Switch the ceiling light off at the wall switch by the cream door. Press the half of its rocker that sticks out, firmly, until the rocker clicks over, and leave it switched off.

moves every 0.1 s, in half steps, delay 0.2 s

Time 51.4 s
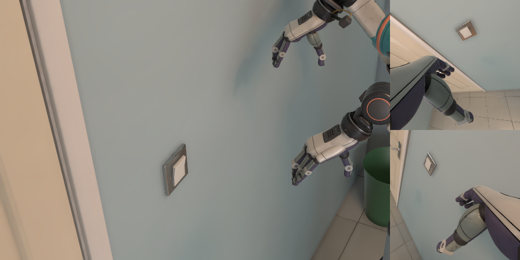C537 R552719605500600500400500503093t515490622i521603619m504605623r487605619l472601598e591698682 L554738519500600500600500497093t515510622i521397619m504395623r487394619l472399598e642733489

hold
Lt507496501i500497499m500499500
Lt534477501i501491496m500490498r500496499
Lt556447489i503477487m500481494r498486493l497496497
Lt551422469i505471479m500465482r497476485l494491493
Lt514414455i504474478m500470481r496471477l491485487
Lt485435462r497479481l492485485
Lt481468481i501497497m501491492r498494494l495494494
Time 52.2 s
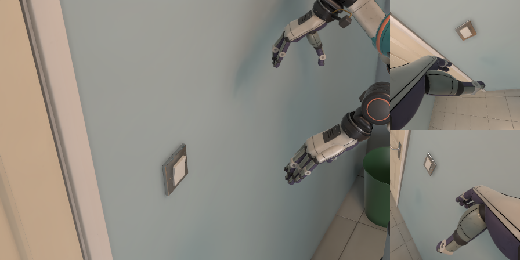C537 R552719605500600500400500503093t515490622i521603619m504605623r487605619l472601598e591698682 L554738519500600500600500497073t573462612i524374607m504374616r486380613l469394596e642733489

Lt488491497m501497497r499499498l498498498
Lt494503507i501508508m500522516r500507507l499501501
Lt490511513i503512511m500576520r503550522l502522515
Lt482517515i502522516m501607487r507596502l511562515
Lt478517511m501588456r508596472l518580490
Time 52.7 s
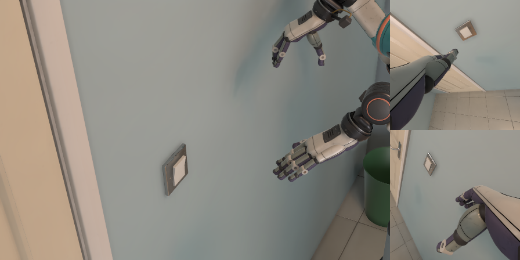C537 R552719605500600500400500503093t515490622i521603619m504605623r487605619l472601598e591698682 L554738519500600500600500497024t559401579i527364597m505359605r483363598l461382584e642733489

Lm501542459r507559451l516563469
Lt491505501i500506504r503521465l511529469
Lt497503500i500505503m500503491l506508481
Lt499502501m500502493r500501497
L495504503502500503500r500500497l501500495
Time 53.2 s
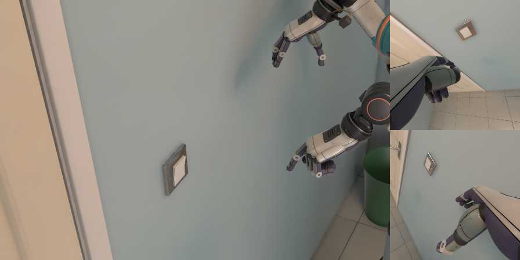C537 R552719605500600500400500503093t515490622i521603619m504605623r487605619l472601598e591698682 L554738519500600500600500497000t534420594i529386614m505469581r492473575l480469574e642733489

L487510506506500506500t500501500l501500498
L474520512509500511500l501500498
L459532518517502518500l501500499
L446542524520502523500
L438546526522502526500
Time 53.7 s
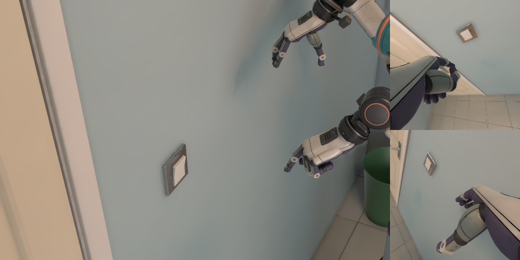C537 R552720605500600500400500503093t515490622i521603619m504605623r487605619l472601598e591699682 L551740521495600504600505497000t533422594i529390616m505471574r492474569l481471565e641736488

L434548531526502528500
R501498502 L433548532526502528500
L431546534524502530500
L429546535524502530500
L429544535526502528500
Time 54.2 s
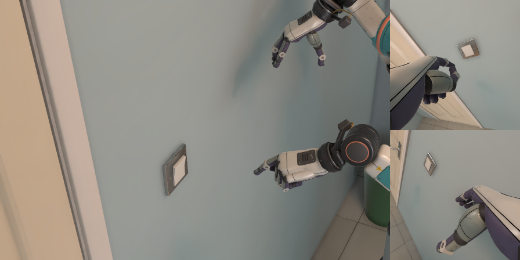C537 R552719605500600500400500503093t515490622i521603619m504605623r487605619l472601598e591699682 L533753529472592526596529499000t533422594i529390616m505471574r492474569l481471564e632759483

L428544536525500527500e471568510
L426542537526500528500e452592522
L424538541526502528500
L424538541525502527500
L427532541523502528500
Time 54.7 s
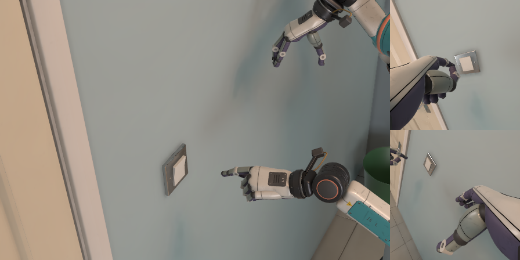C537 R552719605500600500400500503093t515490622i521603619m504605623r487605619l472601598e591698682 L512764539450573546584553507000t533422594i529390616m505471574r492474569l481471564e622780486

L434528539521500525500
L441520534519500521500
L455512527514500517500
L471506517509500511500
L487502509506500506500
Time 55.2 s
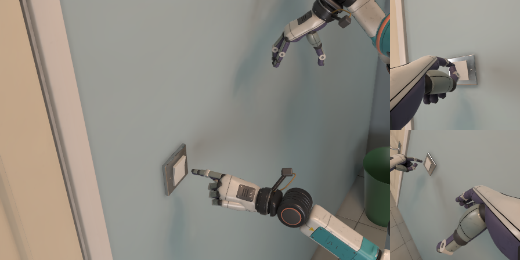C537 R552719606500600500400500503093t515490622i521603619m504605623r487605619l472601598e591698682 L492772550436549560570569518000t533422594i529390616m505471574r492474569l481471564e607804500

hold
hold
hold
L500498500
L497496507
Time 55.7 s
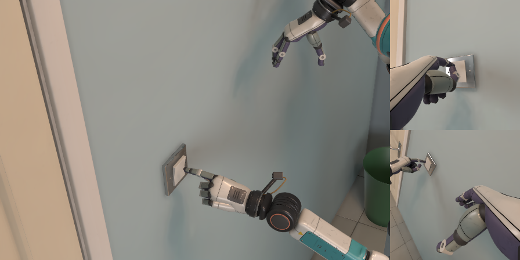C537 R552719605500600500400500503093t515490622i521603619m504605623r487605619l472601598e591698682 L488772553434542562566572522000t533422594i529390616m505471574r492474569l481471564e604808504

L494492513
L487492516
L481496515
L478498514
L477502515
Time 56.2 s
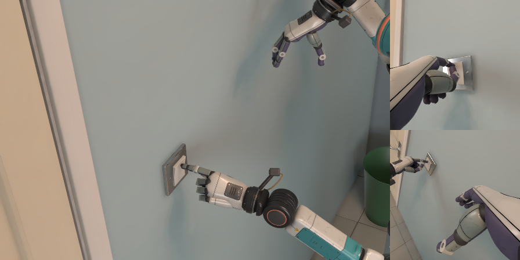C537 R552719606500600500400500503093t515490622i521603619m504605623r487605619l472601598e591698682 L485771555434542562566572522000t533422594i529390616m505471574r492474569l481471564e601809506

L478502514
L476506518
R492502506
L481510518
L492512513i502491496
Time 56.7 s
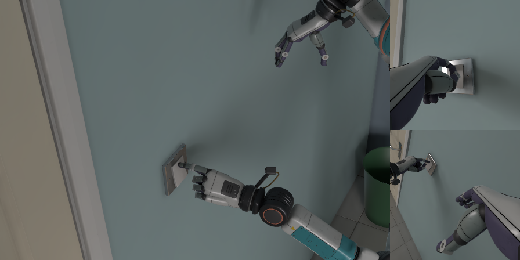C537 R554719605499600501400499503093t515490622i521603619m504605623r487605619l472601598e591698682 L483770556431539562563574524000t533422594i527396618m505471574r492474569l481471564e597810509

L507510503i503490496
L529504486i502491496
L554494469i502494497
L571484463i500501500
R506498498 L572478464i499504502
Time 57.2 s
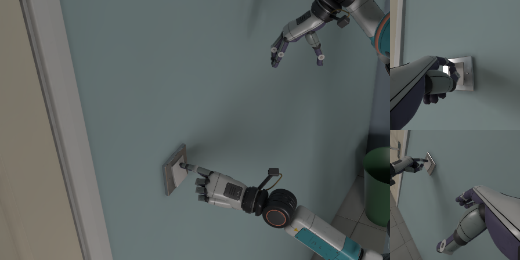C537 R551720606500600500400500503093t515490622i521603619m504605623r487605619l472601598e591698682 L487771554433541562565572523000t533422594i530386614m505471574r492474569l481471564e601810507

L562474471
L551470476
L537472483
L524478489
L511488495
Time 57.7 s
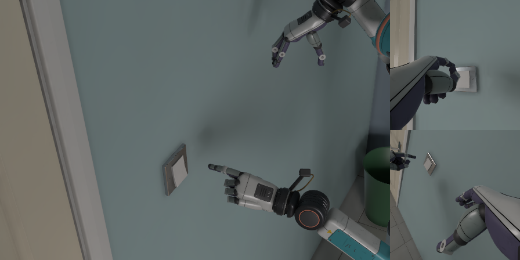C537 R552720606500600500400500503093t515490622i521603619m504605623r487605619l472601598e591698682 L504764546434542562566572522000t533422594i529390615m505471574r492474569l481471564e617803495

hold
hold
hold
hold
hold
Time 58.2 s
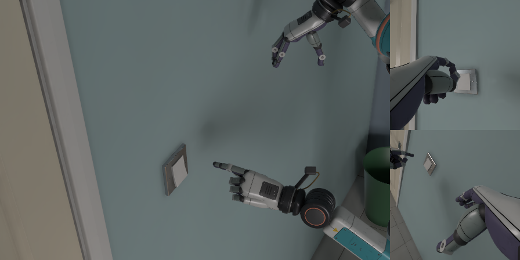C537 R552720606500600500400500503093t515490622i521603619m504605623r487605619l472601598e591698682 L506763545434542562566572522000t533422594i529390616m505471574r492474569l481471564e620801493

hold
hold
hold
hold
hold
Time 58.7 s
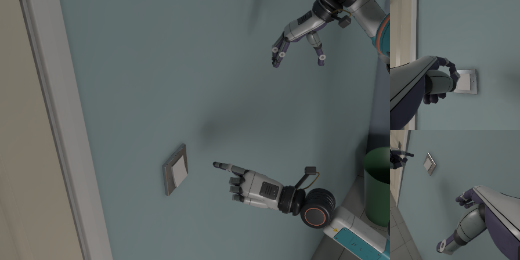C537 R552719606500600500400500503093t515490622i521603619m504605623r487605619l472601598e591698682 L506763545434542562566572522000t533422594i529390616m505471574r492474569l481471564e620801493

hold
hold
hold
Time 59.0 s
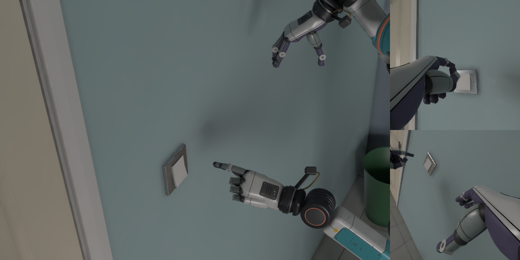C537 R552719605500600500400500503093t515490622i521603619m504605623r487605619l472601598e591698682 L506763545434542562566572522000t533422594i529390616m505471574r492474569l481471564e620801493

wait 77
L503498501
hold
hold
hold
hold
hold
hold
hold
hold
hold
hold
hold
hold
hold
hold
hold
hold
hold
hold
hold
hold
hold
hold
hold
hold
hold
hold
hold
hold
hold
hold
hold
hold
hold
hold
hold
hold
hold
hold
hold
hold
hold
hold
hold
hold
hold
hold
hold
hold
hold
hold
hold
hold
hold
hold
hold
hold
hold
hold
hold
hold
hold
hold
done
